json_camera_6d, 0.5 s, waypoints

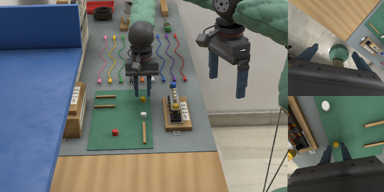R -4 -12 1641, 2 88 47, -100 3 -1, 30. L 202 -32 1173, 3 88 47, -41 -42 81, 110. Camera 790, -2 -88 -47
{"right": {"position": [-0.004, -0.012, 1.641], "rotation": [0.021, 0.468, -0.883, -1.000, 0.030, -0.007], "gripper": 0.030}, "left": {"position": [0.202, -0.032, 1.173], "rotation": [-0.912, 0.212, -0.351, -0.409, -0.416, 0.812], "gripper": 0.110}}

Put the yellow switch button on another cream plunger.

{"right": {"position": [-0.004, 0.005, 1.650], "rotation": [0.011, 0.470, -0.883, -1.000, 0.025, 0.001], "gripper": 0.030}, "left": {"position": [0.201, -0.032, 1.173], "rotation": [-0.912, 0.212, -0.351, -0.409, -0.416, 0.812], "gripper": 0.110}}
